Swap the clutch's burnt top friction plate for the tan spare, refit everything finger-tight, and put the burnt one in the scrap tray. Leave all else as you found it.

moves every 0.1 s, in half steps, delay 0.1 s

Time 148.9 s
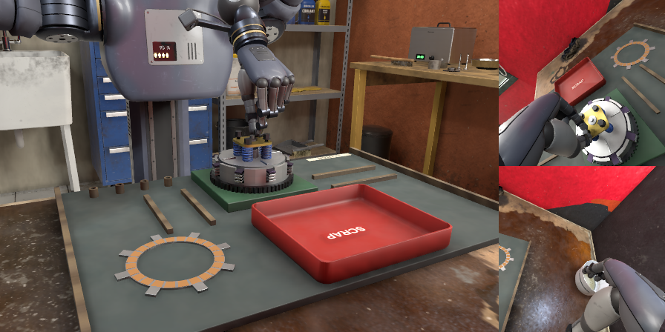C519 R416496376500600500501500400096t515488623i521606624m504606625r487607622l472604602e348486420 L506543422499600500443500583000t516464624i516445625m507454562r490457556l478459551e551447471

L502500499502390499500e479570433
L502500499503390501500
L500500500502390499500
L500500500502404499500t502488496i502509497e465510477
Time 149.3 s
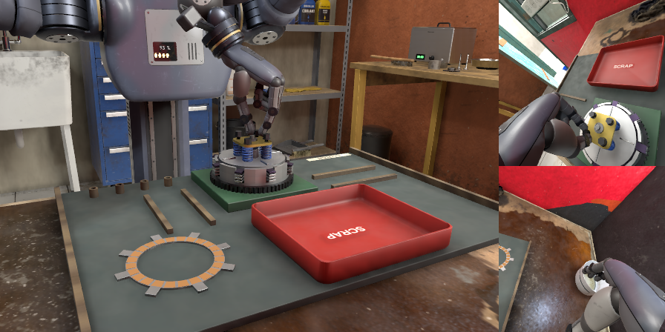C519 R417496376500600500501500400096t515488623i521606624m504606625r487607622l472604602e348487420 L506543422499600500401499514000t515465624i516445625m507454562r490457556l478459551e544458458

L500498500500482500500t501496499i501503499e483486500
L500496500500564500500t500501500i500499500
L502496499501602502500t501503500i500499499e534474534
L502496499501608502500t500504500i499498500
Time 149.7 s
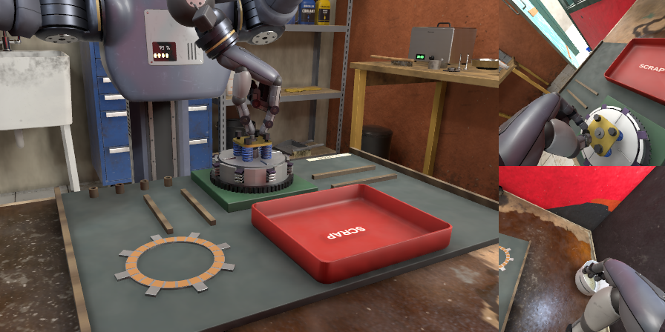C519 R416496376500600500501500400096t515488623i521606624m504606625r487607622l472604602e348487420 L506543422500600500400500499001t515465625i516443626m507454562r490457556l478459551e541458457

L501496502500608500500i499498500
L498498501500610500500e573496556
L500498500500610500500i500498500m500500502r500501502l500501501
L501498502500608500500i500498500m500500504r500502504l500501503e586516574
